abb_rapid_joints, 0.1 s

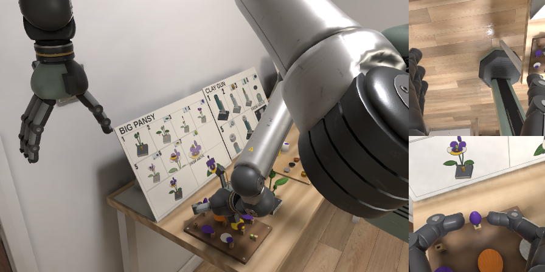R joints 78 -8 -133 90 -75 -66 -59, 552 -3 57, 84 -5 -54, -7 -100 -1, 25, tips 0 -23 128, 23 101 131, 0 19 130, -23 100 131. L joints 121 -23 110 89 83 29 -63, 563 342 379, 0 0 -100, 0 -100 0, 126, tips 0 76 145, 23 -74 147, 0 -74 147, -23 -74 147. Torso joints 816. Base. Camera -13 533 667, 65 -61 -45, -67 -74 3
T_ROB_R: MoveAbsJ [78.2,-8.1,-132.7,90.1,-74.7,-66.3,-58.8], vmax, fine, tool0;
T_ROB_R: g_MoveTo 25.0;
T_ROB_R: Set_thumb [0.0,-23.5,128.4];
T_ROB_R: Set_index [23.0,100.5,131.1];
T_ROB_R: Set_middle [0.0,19.2,129.9];
T_ROB_R: Set_ring [-23.0,100.1,131.5];
T_ROB_L: MoveAbsJ [121.5,-22.6,110.0,89.2,83.5,28.7,-63.1], vmax, fine, tool0;
T_ROB_L: g_MoveTo 126.1;
T_ROB_L: Set_thumb [0.0,75.8,144.9];
T_ROB_L: Set_index [23.0,-74.1,146.5];
T_ROB_L: Set_middle [0.0,-74.1,146.5];
T_ROB_L: Set_ring [-23.0,-74.1,146.5];
Set_torso [815.6];
Set_base [0.0,0.0,0.0];

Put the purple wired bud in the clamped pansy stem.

T_ROB_R: MoveAbsJ [78.2,-7.9,-132.6,90.0,-73.7,-66.5,-59.9], vmax, fine, tool0;
T_ROB_R: g_MoveTo 23.4;
T_ROB_R: Set_thumb [0.0,-22.2,128.1];
T_ROB_R: Set_index [23.0,101.3,129.4];
T_ROB_R: Set_middle [0.0,17.5,129.5];
T_ROB_R: Set_ring [-23.0,101.9,129.8];
T_ROB_L: MoveAbsJ [121.4,-22.6,110.0,89.2,83.5,28.7,-63.2], vmax, fine, tool0;
Set_base [0.0,0.1,0.0];
